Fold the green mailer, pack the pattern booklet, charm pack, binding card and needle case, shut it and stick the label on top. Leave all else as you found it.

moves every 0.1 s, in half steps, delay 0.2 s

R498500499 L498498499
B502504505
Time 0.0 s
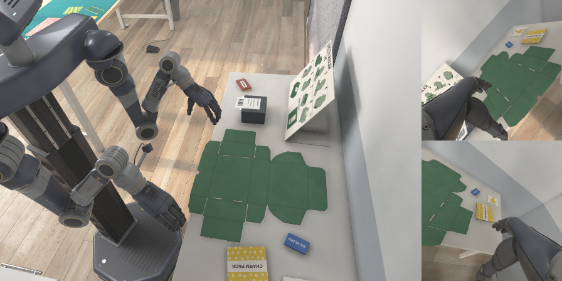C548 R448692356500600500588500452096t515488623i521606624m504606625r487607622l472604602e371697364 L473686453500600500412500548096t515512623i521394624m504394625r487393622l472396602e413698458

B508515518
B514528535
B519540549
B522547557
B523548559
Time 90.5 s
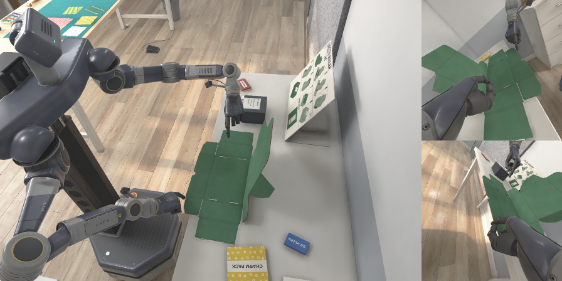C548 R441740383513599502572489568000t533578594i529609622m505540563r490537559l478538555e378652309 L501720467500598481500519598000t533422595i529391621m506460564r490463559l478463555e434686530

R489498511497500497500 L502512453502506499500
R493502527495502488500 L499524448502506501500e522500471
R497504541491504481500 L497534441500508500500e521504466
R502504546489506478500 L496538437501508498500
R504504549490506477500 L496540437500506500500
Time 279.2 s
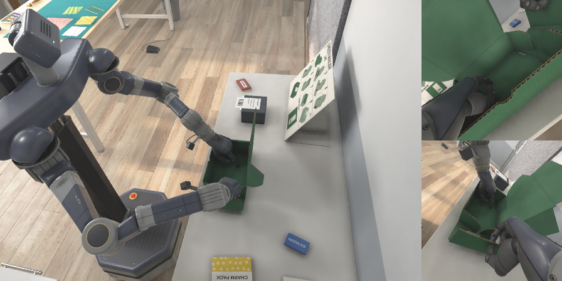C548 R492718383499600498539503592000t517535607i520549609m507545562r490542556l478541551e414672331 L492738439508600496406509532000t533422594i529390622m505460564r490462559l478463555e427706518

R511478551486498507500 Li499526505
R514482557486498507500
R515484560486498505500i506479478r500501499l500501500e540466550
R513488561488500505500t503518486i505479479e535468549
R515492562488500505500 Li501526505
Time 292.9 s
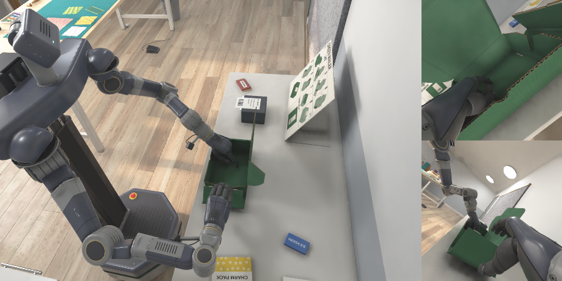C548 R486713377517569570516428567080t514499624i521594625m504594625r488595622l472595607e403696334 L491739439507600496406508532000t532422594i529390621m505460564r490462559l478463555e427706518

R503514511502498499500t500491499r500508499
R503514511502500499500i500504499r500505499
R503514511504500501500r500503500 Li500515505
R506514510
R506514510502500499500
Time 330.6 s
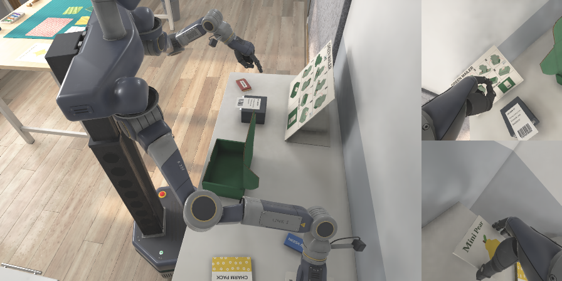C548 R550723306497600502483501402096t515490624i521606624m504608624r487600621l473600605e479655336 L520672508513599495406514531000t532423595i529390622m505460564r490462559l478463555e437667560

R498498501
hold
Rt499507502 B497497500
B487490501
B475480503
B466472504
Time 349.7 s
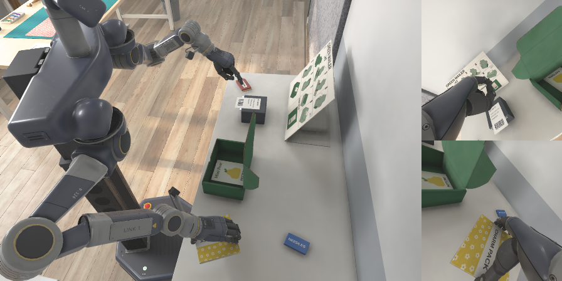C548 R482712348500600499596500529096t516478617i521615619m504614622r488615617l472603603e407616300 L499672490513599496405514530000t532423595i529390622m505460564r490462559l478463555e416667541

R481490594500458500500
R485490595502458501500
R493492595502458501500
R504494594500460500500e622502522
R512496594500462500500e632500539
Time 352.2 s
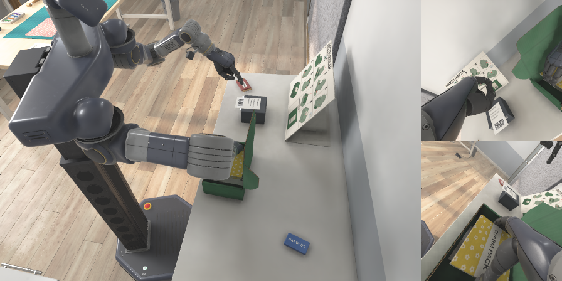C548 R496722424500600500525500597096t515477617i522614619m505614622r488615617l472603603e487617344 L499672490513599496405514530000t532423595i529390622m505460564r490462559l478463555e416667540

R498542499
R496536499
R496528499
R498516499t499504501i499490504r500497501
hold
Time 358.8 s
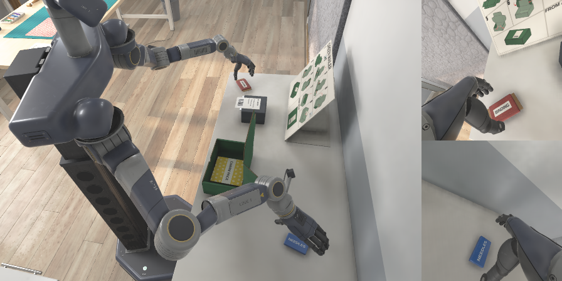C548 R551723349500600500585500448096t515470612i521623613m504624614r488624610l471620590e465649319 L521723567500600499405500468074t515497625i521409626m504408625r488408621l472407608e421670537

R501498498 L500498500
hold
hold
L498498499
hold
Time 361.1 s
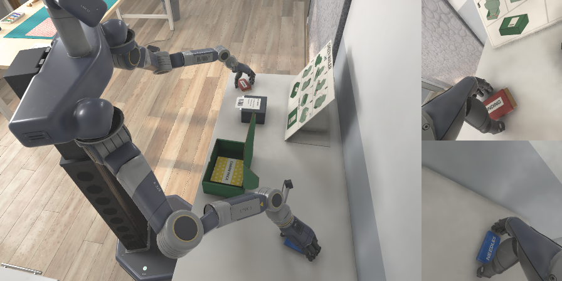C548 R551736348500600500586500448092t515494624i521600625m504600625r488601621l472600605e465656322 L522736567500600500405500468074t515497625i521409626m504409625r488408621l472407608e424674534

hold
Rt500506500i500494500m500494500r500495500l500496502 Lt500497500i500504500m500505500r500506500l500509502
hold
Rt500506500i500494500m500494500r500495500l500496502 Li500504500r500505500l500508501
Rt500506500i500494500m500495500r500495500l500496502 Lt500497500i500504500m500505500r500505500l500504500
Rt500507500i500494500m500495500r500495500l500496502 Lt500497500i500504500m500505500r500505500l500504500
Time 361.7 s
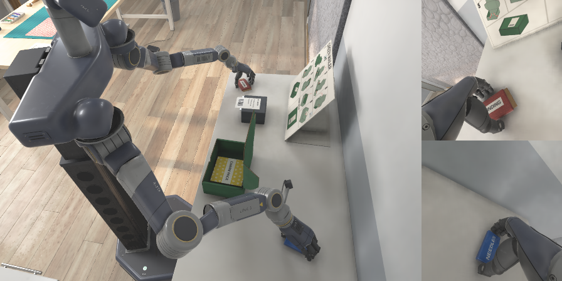C548 R551736348500600500586500448081t515499624i521595625m504595625r488596621l472597606e465656322 L522736567500600500405500468068t515495625i521412626m504412625r488413621l472415610e424674534

Rt500506500i500494500m500495500r500495500l500496502 Lt500497500i500504500m500505500r500505500l500504500
Rt500501500i500499500m500495500r500495500l500495502 Lt500497500i500504500m500505500r500505500l500504500
Rt500505500i500497500m500499500r500493500l500494501 Lt500497500i500504500m500505500r500505500l500504500
Rt500510501i500495501r500495500 Lt500496500i500505500m500505500r500505500l500504500
Rt500516500i500493500m500499500r500499500l500498500 Lt500496500i500505500m500505500r500505500l500504500
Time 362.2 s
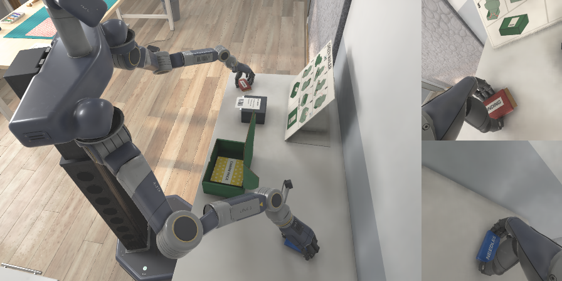C548 R551736348500600500586500448072t515502624i521590625m504589625r488589621l472588609e465656322 L522736567500600500405500468058t515491625i521419626m504417625r488421621l472422609e424674534

Rm500498500 Lt500501500i500505500m500505500r500499500l501504500
Ri500494500 Li500501500m500505500l501504500
Rt500513500m500497500 Lm500505500l500505500
Ri500493501 Lm500505500
Lt500496500i500503500m501500500l500498500
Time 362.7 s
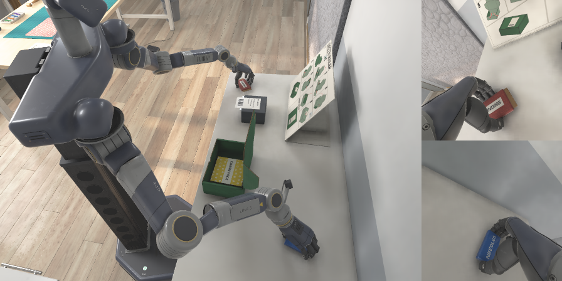C548 R551736348500600500586500448071t515504624i521590625m504590625r488590621l472587609e465656322 L522736567500600500405500468055t515492625i521422626m504423625r488421621l473429610e424674534

Lt500491499i500505499m500500499r500501500
Lt500486499i500507499m500501499
Lt500488499m500503499
Lt501488499i500509499m500506499r500501500l500501500
hold
hold
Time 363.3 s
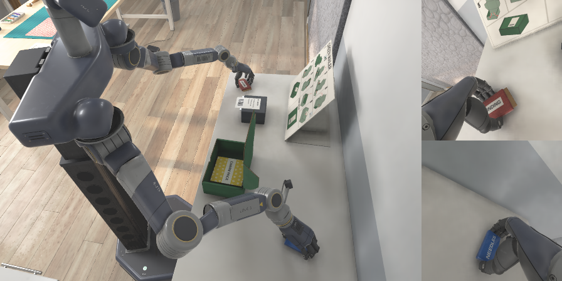C548 R551736348500600500586500448071t515504624i521590626m504590625r488590621l472587609e465656322 L522736567500600499405500468052t515489624i521423625m504422625r488422621l473427610e424674534

Lt500488499r500501500
Rt499513500
hold
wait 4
Re497512503
Re483536508
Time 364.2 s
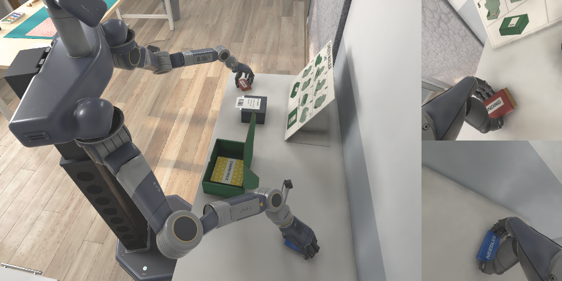C548 R551736348500600500586500448071t515504624i521590626m504590625r488590621l472587609e465656322 L522736567500600499405500468051t516490624i521423625m504423625r488422622l472428610e424674534

Re477554515
R498498499e474556518
R498498499500500500500e475554522
Re478552527
Re479550532
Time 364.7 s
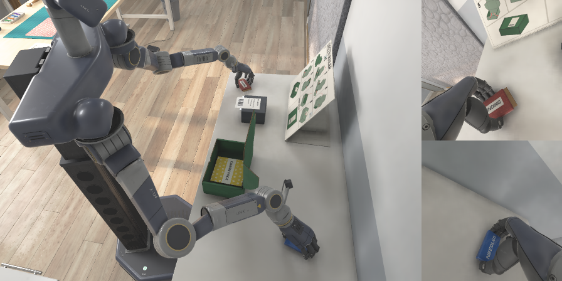C548 R551736348500600500586500448071t515504624i521590626m504590625r488590621l472587609e460666324 L522736567500600499405500468051t516490624i521423625m504423625r488422622l472428610e424674534

Re481548534
Re484544537
Re485540540
Re487536540
Re489534541
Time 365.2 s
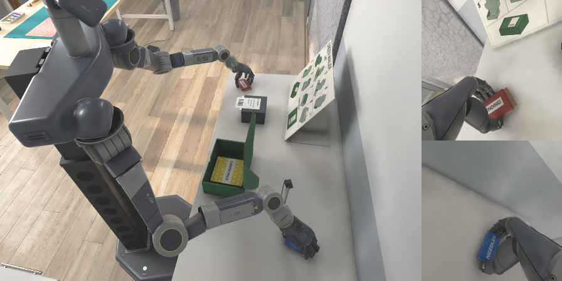C548 R551736348500600500586500448071t515504624i521590626m504590625r488590621l472587609e454679332 L522736567500600499405500468051t516490624i521423625m504423625r488423622l472428610e424674534

Re491530543
Re493526544
Re495522542
Re497520541
Re497518541
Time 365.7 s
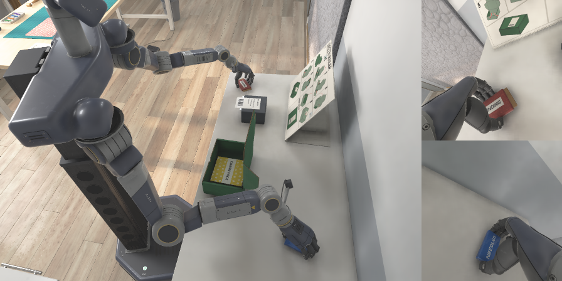C548 R551736348500600500586500448071t515504624i521590626m504590625r488590621l472587609e450690346 L522736567500600499405500468051t516490624i521423625m504423625r488423622l472428610e424674534

Re499514541
Re500512539
Re502510538
Re502508538
R498496499e503504534 L499496498
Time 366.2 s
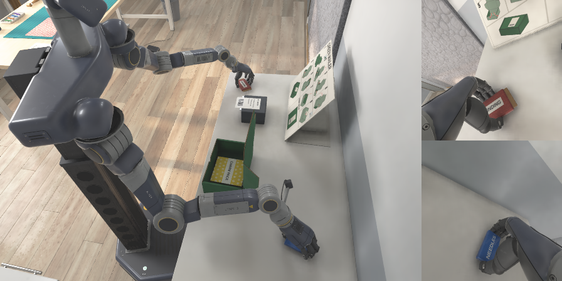C548 R551736348500600500586500448071t515504624i521590626m504590625r488590621l472587609e449694357 L522736567500600499405500468051t515490624i521423625m504423625r488423622l472428610e424674534

R498484499e506502518 L499484498
R498468499 L498470499
R499456498 L498456499
R497448497 L497446497
R488442497500496500500 L496438493e491480516
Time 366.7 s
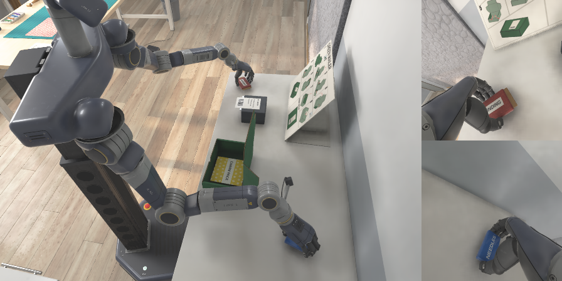C548 R551731349500600500586500448071t515504624i521590626m504590625r488590621l472587609e450695362 L522732567500600499405500468051t515490624i521424625m504423625r488423622l472428610e424674534

R472442497500490500500 L492436483500502500500e485482517
R443454495502480501500 L482440460500504500500e475494510
R417468492501470502500 L469450436500506500500
R406474489500466500500 L461456419500510500500
R401476490500464500500 L461460413500510500500
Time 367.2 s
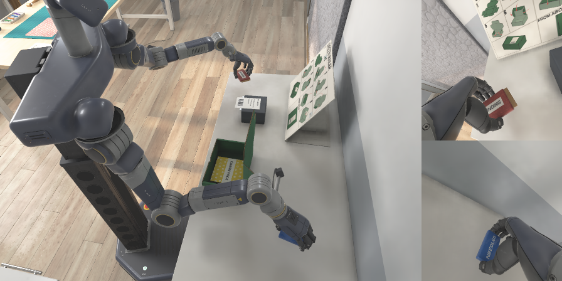C548 R539717348500600500592500461071t515504624i521590626m504590625r488590621l472587609e443697361 L518715559500600500405500470051t515490624i521424625m504423625r488423622l472428610e416672537

R401478492499462502500 L462464409499510502500
R404482495501462502500 L463470405499512502500e473512491
R411486501501462502500 L468480404498512501500e478512490
R417488509500462500500 L470488401498512501500e487518486
R423492517500462500500 L473492398500514500500e492520483
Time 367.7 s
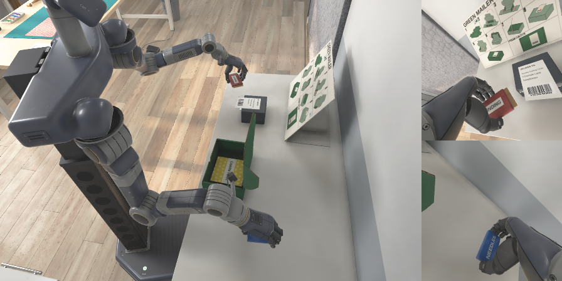C548 R515711346500600500600500492071t515504624i521590626m504590625r488590621l472587609e429701366 L509707536501600500402501479051t515490624i521424625m504423625r488423622l472428610e408676535

R428496520501464502500 L474496396500516500500e496520482
R430498523501464502500 L476500396499516502500e503518482
R431498525501462502500 L476500396499514502500e507516481
R431498525501462502500 L476500396498514499500e511516482
R429498525502464501500 L476500396498514499500e515516481
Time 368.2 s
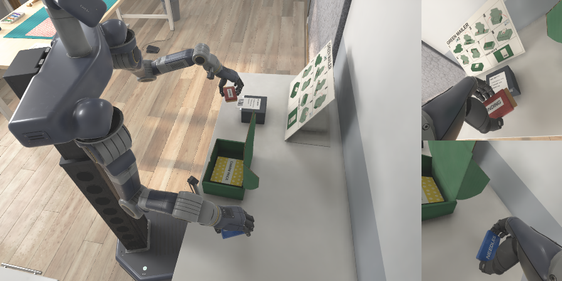C548 R493709352500600499595500531071t515504624i521590626m504590625r488590621l472587609e417702375 L501706505500600500400500494051t515490624i521424625m504423625r488423622l472428610e406682529

R431498525502464501500 L475498398499514502500
R439498521499466502500 L475498398499516502500
R463498513499480502500 L477500399500516500500
R487500503 L480502397500514500500
L482504396500512500500e547514471
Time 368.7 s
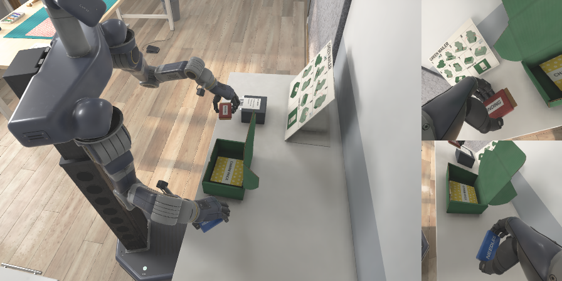C548 R477708358501600499582500557071t515504624i521590626m504590625r488590621l472587609e412701380 L496706480500600500400500506051t515490624i521424625m504423625r488423622l472428610e411686524

L484506396500510500500e552512468
R500500500502500501500 L486508397498510499500e556512461
L488510397498510499500e557512455
L490510398500510500500e558506451
L489510396500510500500e560500448
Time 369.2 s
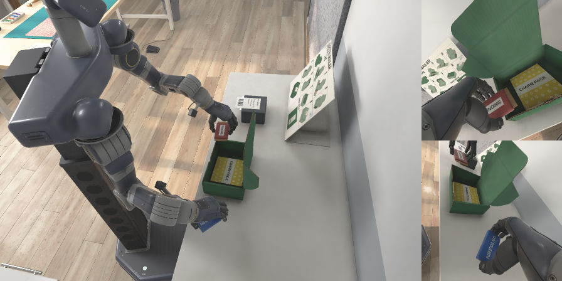C548 R477709358500600500582500557071t515504624i521590626m504590625r488590621l472587609e412702381 L492707451500600500402500517051t515490624i521424625m504423625r488423622l472428610e424690516

L489510396498510499500e560498446
L490510406499508498500e555496448
L492504446
L496500484498502499500
hold
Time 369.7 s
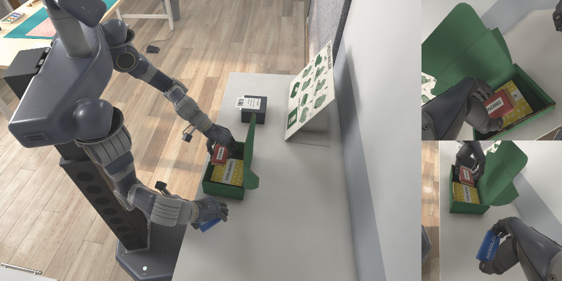C548 R477709358500600500582500557071t515504624i521590626m504590625r488590621l472587609e412702380 L489710423500600500403500525051t515490624i521424625m504423625r488423622l472428610e442690500

hold
hold
hold
L496498501
hold
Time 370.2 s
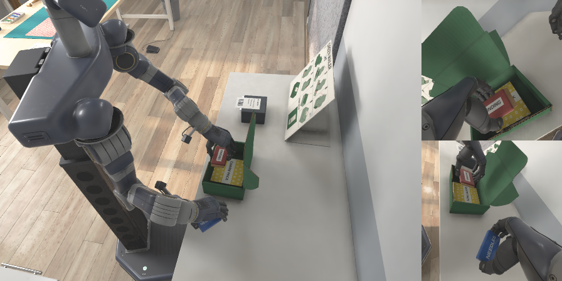C548 R477709358500600500582500557071t515504624i521590626m504590625r488590621l472587609e412702380 L489710424500600499403500526051t515490624i521424625m504423625r488423622l472428610e442690500

hold
L502502501
L515514498
L526528497
L522534495
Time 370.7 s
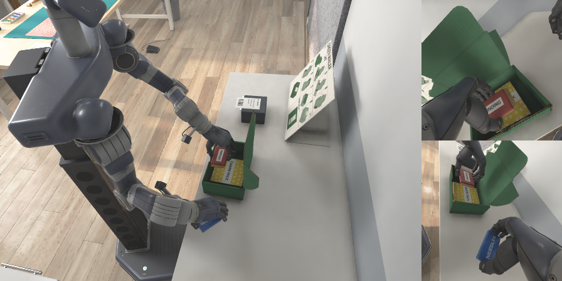C548 R477709358500600500582500557071t515504624i521590626m504590625r488590621l472587609e412702380 L490711423500600499403500526051t515490624i521424625m504423625r488423622l472428610e441690500

L513538497
L507540498501500498500
R496498501 L502542499
L500542500e487504503
L500538500500500500500
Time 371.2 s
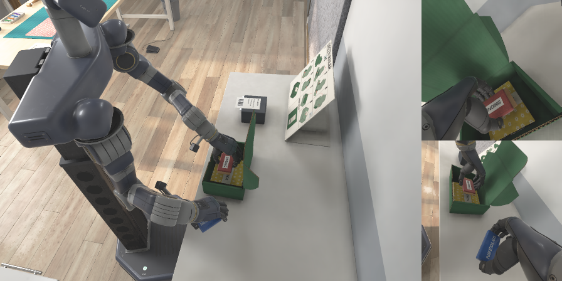C548 R477709358500600500582500557071t515504624i521590626m504590625r488590621l472587609e412702380 L495722422500600500403500526051t515490624i521424625m504423625r488423622l472428610e439691500

L499530502
L498522501
L498510499
L498502499
hold
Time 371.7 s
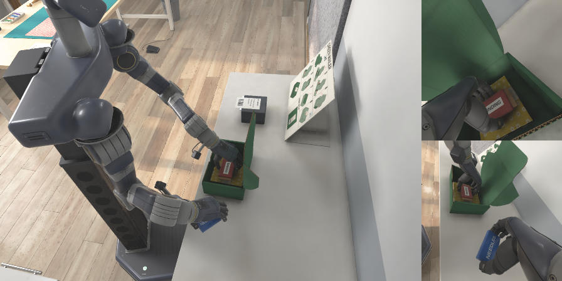C548 R477709358500600500582500557071t515504624i521590626m504590625r488590621l472587609e412701381 L495730422500600500403500526051t515490624i521424625m504423625r488423622l472428610e436693500

hold
Lt500494500i499504500m500502500
Lt501500500i500501500m500501500
Lt500502500i500499500m500499500r500498500l500498500
Lt500502500i500497500m500497500r500497500l500497500
Lt500503500i500496500m500496500r500495500l500495500
Lt500506500i500490500m500490500r500490500l500488500
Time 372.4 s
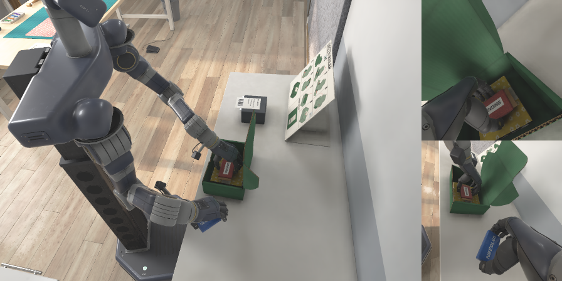C548 R477709358500600500582500557071t515504624i521590626m504590625r488590621l472587609e412701381 L495731422500600500403500526055t516492624i521422626m504423625r488422622l472427610e436693500

Lt500504500i500490500m500490500r500490500l500486500
Lt499501500
Ll501496499
Ll500497499
hold
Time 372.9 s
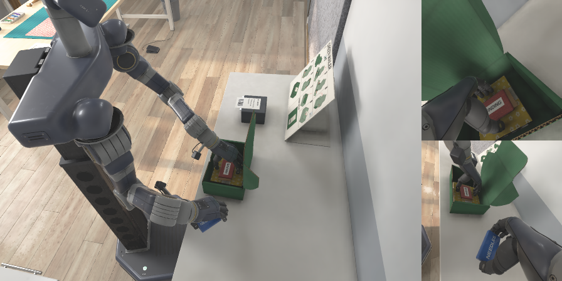C548 R477709358500600500582500557071t515504624i521590626m504590625r488590621l472587609e412701381 L495730422500600500403500526070t515496624i521411626m504411625r488410622l472411609e436693500

hold
hold
hold
L498492501
L498478501
L498460501
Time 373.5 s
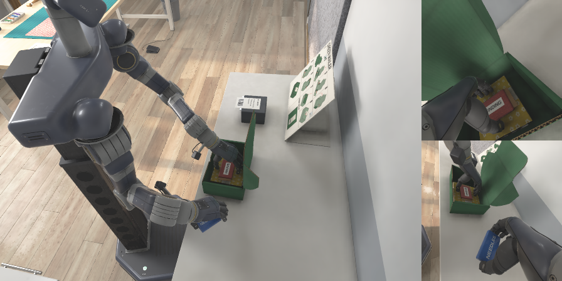C548 R477709358500600500582500557071t515504624i521590626m504590625r488590621l472587609e412701381 L495730422500600500403500526070t515496624i521411626m504411625r488410622l472408608e436693500

L496442501
R500498525500492500500 L489432511
R503498567500480500500t498513500r501497501 L482432528e512488518
R504496594500472500500 L482440551
R506494603500468500500 L481450570500504500500
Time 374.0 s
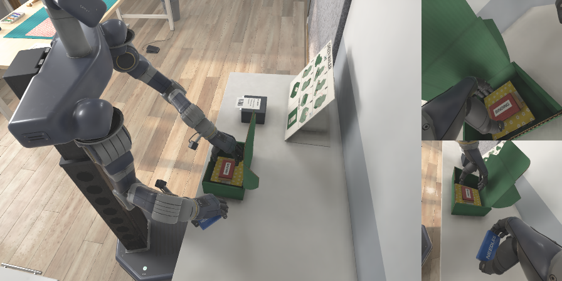C548 R478709365500600500577500563071t515504624i521590626m504590625r488590622l472587609e410701381 L493715425500600500403501525070t515496624i521411626m504411625r488410622l472408608e439690502

R508496603501470498500t500513500r500499500 L486460583500508500500
R508498602501472498500 L495470590502512501500e453488560
R511500600500472500500 L502476592501514502500e454480562
R517502600500474500500 L506476593499514502500e453478558
R521504599502476499500t501513500i499494500 L510476594500512500500e457478553
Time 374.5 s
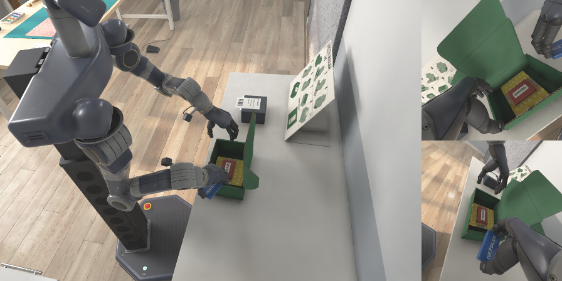C548 R480708391500600499559501581071t513504624i521590626m504591625r488591622l472587609e407701379 L491705446501600500405501532070t515496624i521411626m504411625r488410622l472408608e430689513

R524506597502478499500 L513474592502510501500e462476548
R524506597502480499500 L514474589500508500500e470472542
R524506597502480499500 L516474589500506500500
R518506573502484501500 L518472590500506500500
R508502533 L519472590500506500500
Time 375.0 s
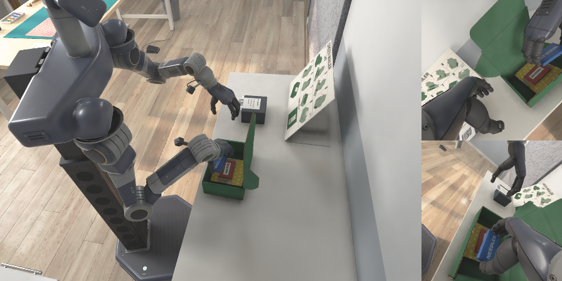C548 R487710421500600499537501593071t514505624i520590625m504591625r488591622l472587609e424702369 L495697474500600500409500542070t515496624i521411626m504411625r488410622l472408608e417681529

R501498504502498499500t502512500i500493500 L513478568
L503488528
R499498496 L499496504
hold
hold
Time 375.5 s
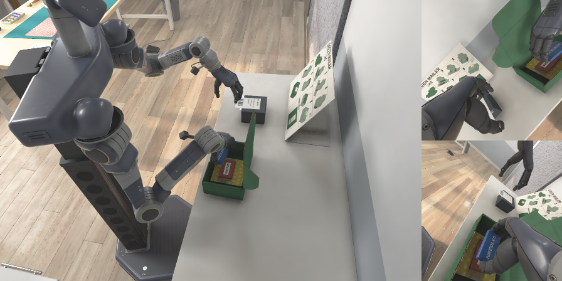C548 R488710426500600500534500594071t515504624i520590625m504590625r488591622l472587609e427702368 L498693488500600499411501545070t515496624i521411626m504411625r488410622l472408608e415677533

hold
hold
R499500498 L497500495
hold
hold
R501498498
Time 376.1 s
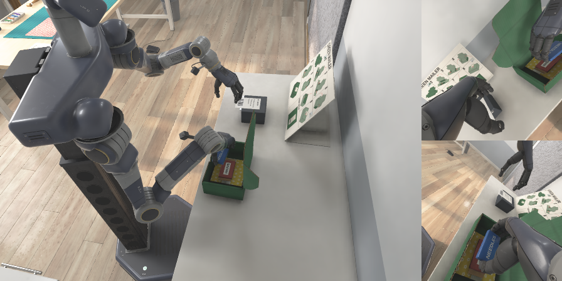C548 R488710426500600500534500594071t515504624i520590625m504590625r488591622l472587609e427702368 L498693488500600499410500544070t515496624i521411626m504411625r488410622l472408608e415677533

Rt499513500
R501502496500498500500
R512516493500490500500
R524532488500484500500
R522540489500486500500
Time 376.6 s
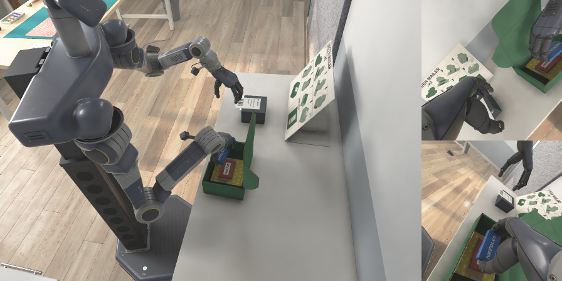C548 R489711425500600500532500595071t515505624i520590625m504591625r488591622l472587609e429701368 L498693488500600499410500545070t515496624i521411626m504411625r488410622l472408608e415677533

R512544493
R505544495
R503542497
R501536498
R498526499
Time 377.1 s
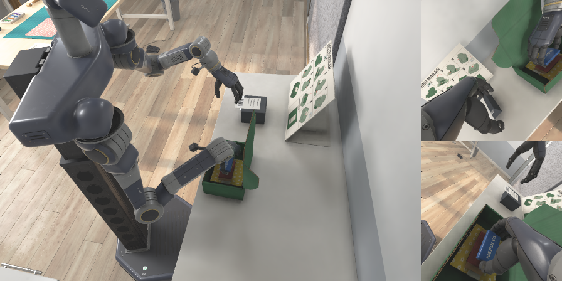C548 R494723424500600500524500597071t515505624i520590625m504591625r488591622l472587609e426702368 L498693488500600499410500545070t515496624i521411626m504411625r488410622l472408608e415677533

R498512499
hold
hold
R499498498500498500500t501509500i500495500m500498500r500499500
Rt500503500i500498500m500499500
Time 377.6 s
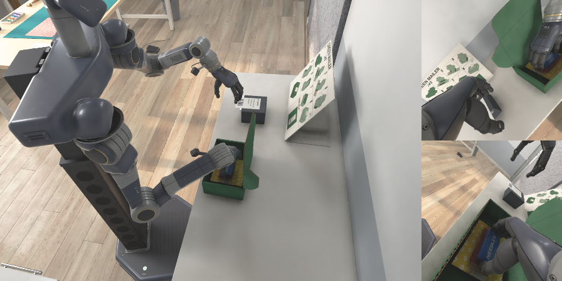C548 R494728424500600500525500597071t515505624i520590625m504591625r488591622l472587609e425702369 L498693488500600499410500544070t515496624i521411626m504411625r488410622l472408608e415677533

Rt500499500i500501500m500501500r500501500l500501500
Rt500498500i500502500m500502500r500502500l500502500
Rt500497500i500504500m500504500r500504500l501501500
Rt500496500i500504500m500505500r500505500l500502500
Rt500492500i500506500m500506500r500507500l500511496
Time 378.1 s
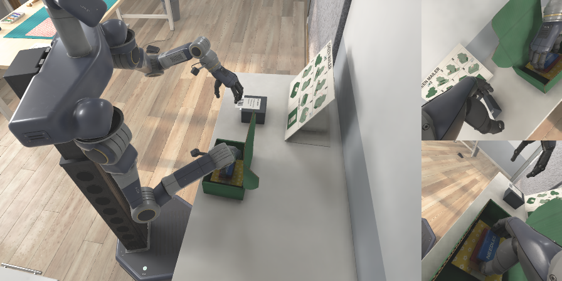C548 R494728423500600500524500597075t515502624i520592625m504592625r488592622l472588609e425702369 L498693488500600499410500544070t515496624i521411626m504411625r488410622l472408608e415677533

R498500499t500494500r500505500
hold
hold
Ri501500500
hold
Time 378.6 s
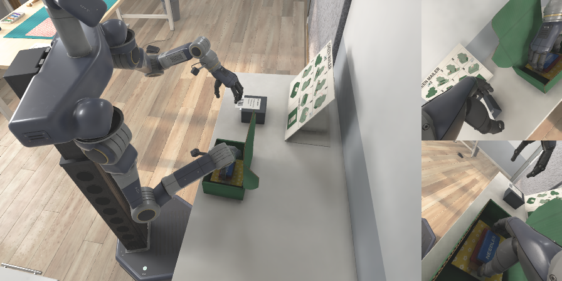C548 R494728424500600500524500597089t515494624i521598625m504599625r488599622l472599605e425702369 L498693488500600499410500544070t515496624i521411626m504411625r488410622l472408608e415677533

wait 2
R499496498
R499484498
R496466499
R494444498500502500500
R489428493
R481428470500508500500
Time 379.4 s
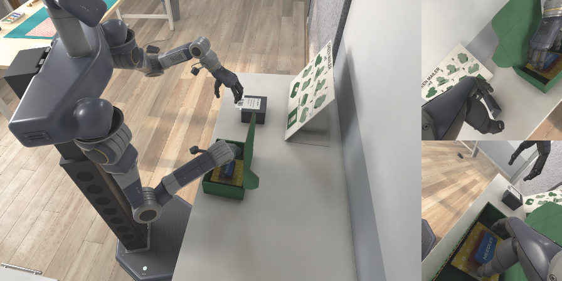C548 R493722424500600500524500597089t515494624i521599625m504599625r488599622l472599605e426702368 L498693488500600499410500544070t515496624i521411626m504411625r488410622l472408608e415677533

R476436444500512500500
R476454419500512500500
R478472403500508500500
R478480397499506502500
R480482404499506502500
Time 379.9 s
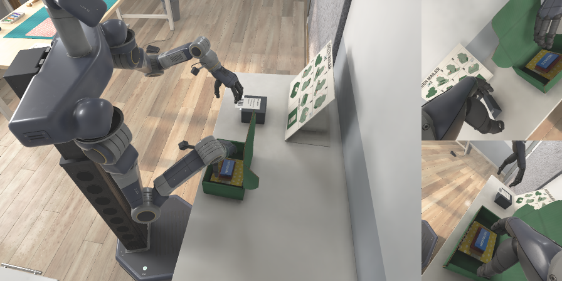C548 R488705407501600500533500595089t515495624i521599625m504599625r488599622l472599605e425702368 L498693488500600499410500545070t515496624i521411626m504411625r488410622l472408608e415677533

R487488441
hold
hold
hold
R498500499500502500500
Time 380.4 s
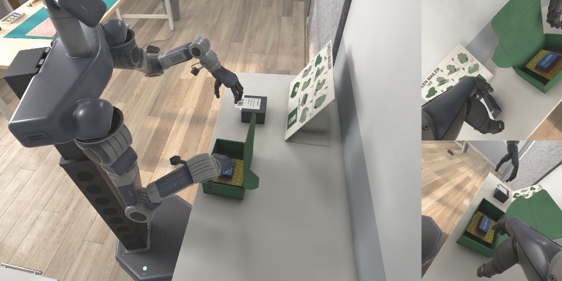C548 R485703394500600500535500594089t515495624i521599625m504599625r488599622l472599605e423702369 L498693488500600499410500544070t515496624i521411626m504411625r488410622l472408608e415677533

B499500499
B496505491
B489514476
R496498501 L495498503500502500500 B482524460
L492498506 B476533448
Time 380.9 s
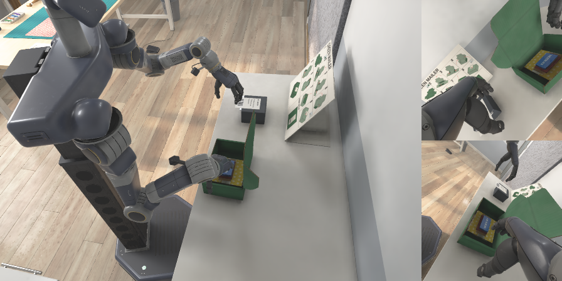C548 R482703392500600500539500592089t515495624i521599625m504599625r488599622l472599605e419702370 L499693486500600500412500548070t515496624i521411626m504411625r488410622l472408608e416677535

B473538439
B471540435
B472540436
B475536441
B479529451
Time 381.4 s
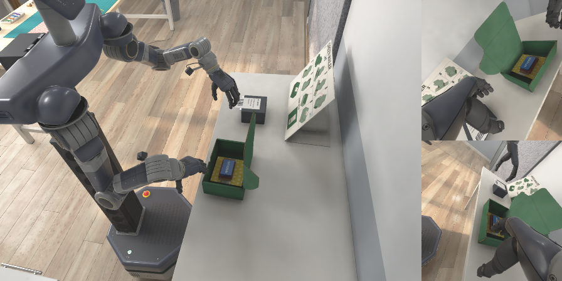C548 R456703393500600500559500581089t515495624i521599625m504599625r488599622l472599605e390702385 L493693481500600500426500567070t515496624i521411626m504411625r488410622l472408608e425677546

B484521465
B491511481
hold
hold
hold
